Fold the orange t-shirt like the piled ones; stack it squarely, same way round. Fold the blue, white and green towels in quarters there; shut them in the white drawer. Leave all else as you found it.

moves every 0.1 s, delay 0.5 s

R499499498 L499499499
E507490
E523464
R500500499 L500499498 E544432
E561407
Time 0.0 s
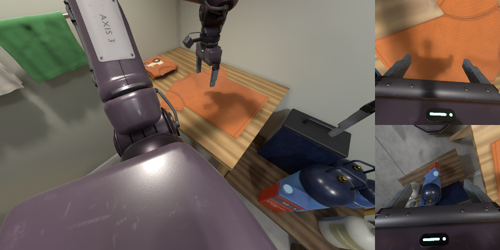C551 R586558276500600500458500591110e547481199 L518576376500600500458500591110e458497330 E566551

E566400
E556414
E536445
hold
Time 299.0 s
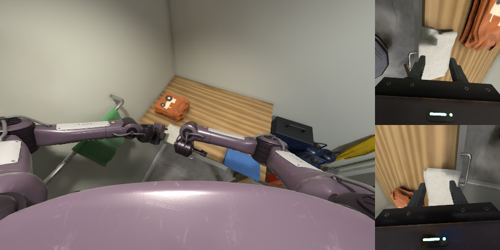C558 R506670326512588546469547418050e570603288 L466669341522588543531452582050e389570283 E500558

R517480508497495504500 L512480502495496499500
R512479504498496502500e512484501 L508479499497496499500
R508478500499496500500e509480506 L505478496499496500500
R506477499500496500500e507477508 L503477492500497500500
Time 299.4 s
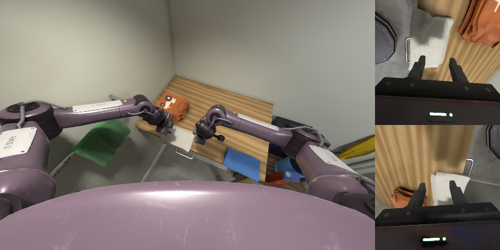C558 R518661334496594534473532409050e591592288 L476661346522594526527468591050e398569293 E500558

R505476497500497499500e506478508 L502476492501497500500
R504476496500497499500e504479508 L501476491501496501500
R503476495500497499500e503478508 L501475490500496501500e501484504
R503475494500497498500e502478508 L500475490500496501500e501481504
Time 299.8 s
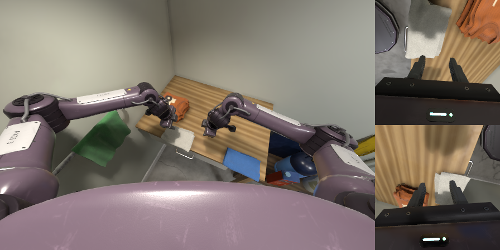C558 R526653338488595529479526406050e600585286 L481653347522595521520474594050e403567297 E500558

R502475494500497498500e501476508 L499475489501497502500
R501475493501497498500e500477507 L499476487502497502500
R500475492501498498500e501478506 L498475487502496502500
R499475491501498498500e498477507 L498475487502497502500e500480501
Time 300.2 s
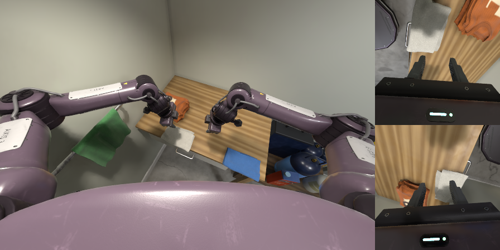C558 R528641337488595528485527405050e604572290 L483641344520595523515473595050e402560298 E500558

R498475491502498498500e496475507 L498475486502497502500e501473503
R497476490502498497500e496475507 L497476486502496502500e503473501
R497476490502498497500e494473506 L497476486502497502500e503473500
R496476489502498497500e494469505 L496477485502497503500e504473500
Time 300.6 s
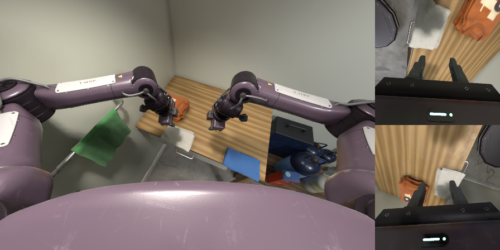C558 R529631334489595529489528405050e605564291 L482631339517595526511472595050e401556298 E500558

R496477489502498497500e493468504 L495477484503497503500e504472498
R496478488503499497500e492468503 L495478485503497502500e504472496
R496478488503499497500e490469502 L495478485503497502500e504472495
R495478488503499497500e489470501 L495478484503497503500e507471495
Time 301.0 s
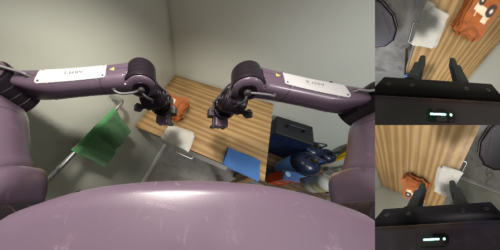C558 R528621331492595531493531405050e604554294 L481621334512594530506469595050e401545299 E500558

R494479488504499497500e488470500 L495479485504497503500e508471494
R494480488504499497500e487471499 L495480485504497503500e508471492
R495481488503499497500e487472498 L494481485503497503500e508471490
R496486491502500498500e490478497 L495486488502497502500e506479492
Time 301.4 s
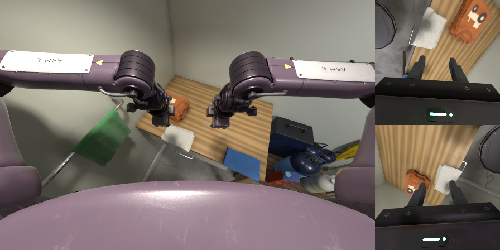C558 R526611326495593536497535407050e602539296 L479611328507593535503465593050e403532297 E500558

R498493495 L498493494501499501500e503491496
hold
hold
hold
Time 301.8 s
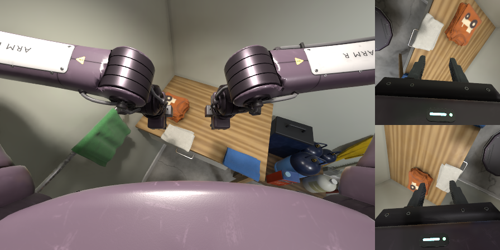C558 R524601322499591541500541409050e596525296 L477602321501591541500459591050e406519294 E500558

R500499499501500500500
hold
L500499496
L500499497
